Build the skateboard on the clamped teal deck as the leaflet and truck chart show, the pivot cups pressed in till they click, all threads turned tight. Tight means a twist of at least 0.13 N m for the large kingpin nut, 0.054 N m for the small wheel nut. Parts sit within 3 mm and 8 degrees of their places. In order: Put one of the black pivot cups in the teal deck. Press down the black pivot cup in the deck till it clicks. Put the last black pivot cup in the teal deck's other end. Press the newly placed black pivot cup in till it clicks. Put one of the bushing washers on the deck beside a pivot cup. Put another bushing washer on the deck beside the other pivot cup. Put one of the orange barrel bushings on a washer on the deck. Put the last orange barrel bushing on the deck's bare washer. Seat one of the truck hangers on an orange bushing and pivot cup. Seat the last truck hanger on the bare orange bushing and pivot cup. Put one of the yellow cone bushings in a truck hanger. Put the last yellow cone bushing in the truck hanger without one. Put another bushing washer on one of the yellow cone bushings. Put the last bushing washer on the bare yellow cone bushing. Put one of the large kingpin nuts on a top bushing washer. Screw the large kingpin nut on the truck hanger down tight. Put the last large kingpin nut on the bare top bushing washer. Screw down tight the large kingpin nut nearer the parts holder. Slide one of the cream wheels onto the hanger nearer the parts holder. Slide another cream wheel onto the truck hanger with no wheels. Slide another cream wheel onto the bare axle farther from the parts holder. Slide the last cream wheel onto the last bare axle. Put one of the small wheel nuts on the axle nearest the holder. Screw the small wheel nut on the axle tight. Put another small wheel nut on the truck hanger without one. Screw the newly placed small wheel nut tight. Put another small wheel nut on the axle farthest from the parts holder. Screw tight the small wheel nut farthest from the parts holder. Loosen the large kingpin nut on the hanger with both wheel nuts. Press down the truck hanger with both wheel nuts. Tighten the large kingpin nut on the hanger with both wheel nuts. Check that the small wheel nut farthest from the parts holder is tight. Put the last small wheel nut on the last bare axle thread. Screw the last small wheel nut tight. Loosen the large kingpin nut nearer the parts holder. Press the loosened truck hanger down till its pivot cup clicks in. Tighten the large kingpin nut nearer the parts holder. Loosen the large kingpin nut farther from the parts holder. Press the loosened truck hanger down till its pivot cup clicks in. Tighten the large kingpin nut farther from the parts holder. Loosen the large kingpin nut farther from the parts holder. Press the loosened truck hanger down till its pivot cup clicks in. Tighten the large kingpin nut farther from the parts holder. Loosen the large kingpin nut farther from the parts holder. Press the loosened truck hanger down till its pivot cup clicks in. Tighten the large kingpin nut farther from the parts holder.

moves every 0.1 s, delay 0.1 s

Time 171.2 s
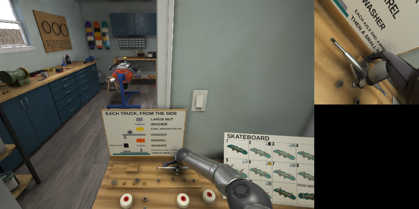C525 R526659389499600500498500600072t512497605i520582605m505582605r491533556e554586302 E500525

hold
Rt500504500i500495500m500495500
hold
Rt500504500i500495500m500495500
Rt500504500i500495500m500495500
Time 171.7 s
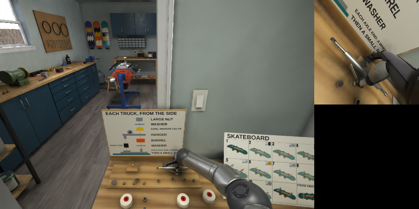C525 R526659389499600500498500600065t512501605i520578605m505578605r491533556e554586302 E500525

Rt500504500i500494500m500495500
Rt500501500i500499500m500499500
Rt500505501i500498501m500498500r500501499
Rt500507501r500501498
R500496499t500508500i499496500m500496499r500500498
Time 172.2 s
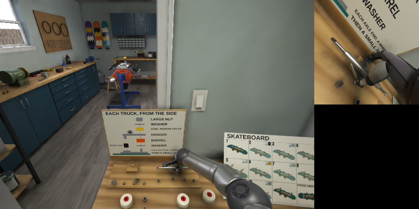C525 R526658389499600500498500600060t512503605i520575606m505576605r491534555e554586302 E500525

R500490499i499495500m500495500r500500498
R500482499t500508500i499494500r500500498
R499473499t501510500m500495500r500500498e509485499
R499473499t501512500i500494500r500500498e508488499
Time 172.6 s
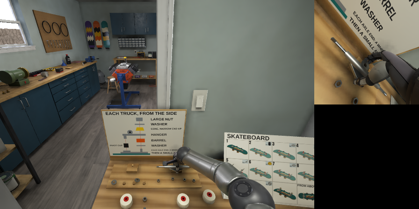C525 R526656389500600500498500600058t512504605i520574606m505575605r491534553e555584302 E500525

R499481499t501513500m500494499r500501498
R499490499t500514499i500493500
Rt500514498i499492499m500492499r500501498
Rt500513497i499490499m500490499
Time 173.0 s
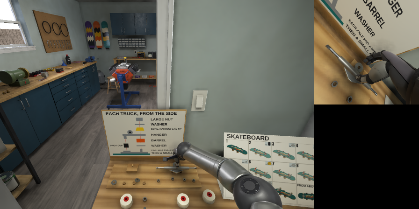C525 R526650389499600500498500600040t513516604i520568606m505569605r491535550e557581302 E500525

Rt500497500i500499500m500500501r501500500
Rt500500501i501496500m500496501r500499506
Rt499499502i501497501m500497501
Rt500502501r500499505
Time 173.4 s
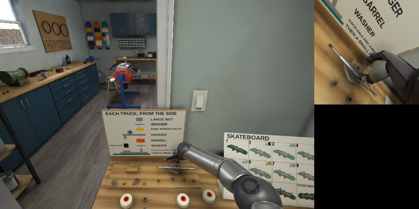C525 R526650389499600500498500600031t513519604i520562605m505564605r492534552e557581301 E500525

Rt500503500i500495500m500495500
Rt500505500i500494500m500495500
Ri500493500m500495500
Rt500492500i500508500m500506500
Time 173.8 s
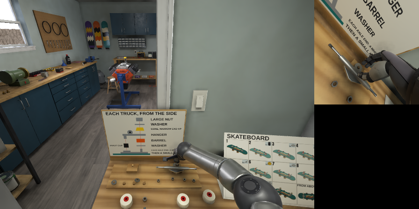C525 R526650389499600500498500600020t513524605i520556606m505557605r492534556e557581301 E500525

Rt500481500i500518500m500516500
Rt500473500i500527500m500524500
Rm500519500
Ri500511499
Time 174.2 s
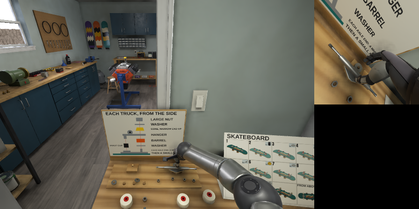C525 R526650389499600500498500600057t513505605i520575606m505574606r492534556e557581301 E500525

hold
hold
R499499498
R499500498
hold
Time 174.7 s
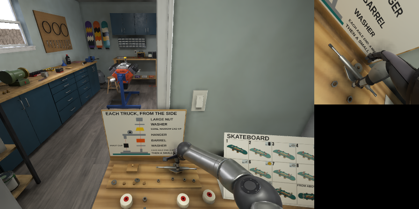C525 R526650389499600500498500600072t513497605i520581605m505581606r492534556e557581301 E500525

hold
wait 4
R499498498
hold
hold
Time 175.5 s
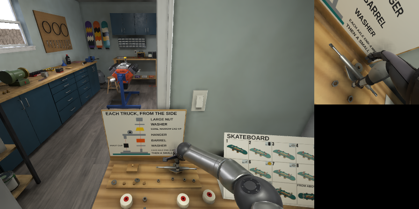C525 R526650389499600500498500600072t513497605i520581605m505581606r492534556e557581301 E500525

R500499499
hold
R500500499
R499507499500502499500
R499517500500505499500
R498523500500506499500
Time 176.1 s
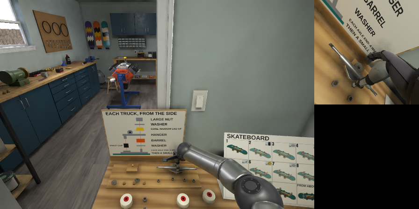C525 R526651389500600500499500600072t513497605i520581605m505581606r492534556e557581301 E500525

R498522500
R499515499
R499508499
R499502499
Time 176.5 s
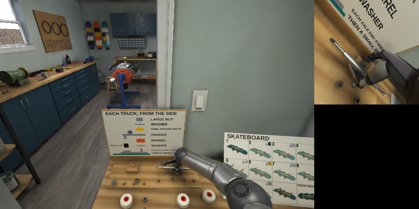C525 R526658389500600500504500600072t513497605i520581605m505581606r492534556e554585302 E500525

hold
hold
Rt500504500i500495500m500496500
R499499499
Rt500504500i500495500m500496500
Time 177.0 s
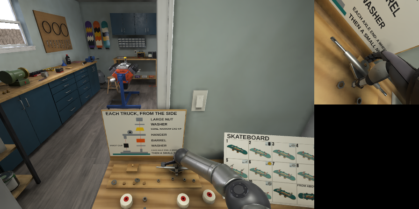C525 R526659389500600500504500600071t513498605i520581605m505581606r492534556e553586302 E500525

Rt500504500i500495500m500495500
Rt500504500i499500500m500501500
Rt500499500i500499500m500500499
Rt500503500i500497500m500498499r500500499
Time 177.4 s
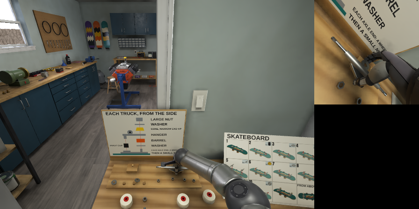C525 R526659389500600500504500600062t513503605i520577605m505578606r492534556e553586302 E500525

Rt500506500i500495500m500496499r500500498
Rm500496500
Rt500507500i499494500m500495500r500500498
R499497499t500508500i499493500m500495500r500500498
R499491499t500510500m500494500r500500498
R499483499t501511500i500492500m500494500r500500498
